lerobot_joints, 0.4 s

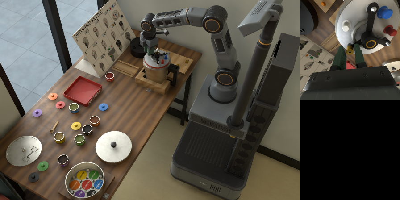R joints -3 15 100 0 65 124, 496 19 210, 0 0 -100, -85 53 0, 24. Torso joints 432. Base. Camera -59 1211 1420, 26 -57 -78, -91 -42 0
{"j1.pos": -2.5, "j2.pos": 14.9, "j3.pos": 100.4, "j4.pos": 0.0, "j5.pos": 64.6, "j6.pos": 124.2, "grip.pos": 25, "t1.pos": 431.9, "forward.pos": 0.0, "left.pos": 0.0, "turn_left.pos": 0.0}

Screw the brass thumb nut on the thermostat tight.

{"j1.pos": -2.5, "j2.pos": 14.9, "j3.pos": 100.2, "j4.pos": 0.1, "j5.pos": 64.7, "j6.pos": 72.6, "grip.pos": 25, "t1.pos": 431.9, "forward.pos": 0.2, "left.pos": 0.0, "turn_left.pos": 0.0}
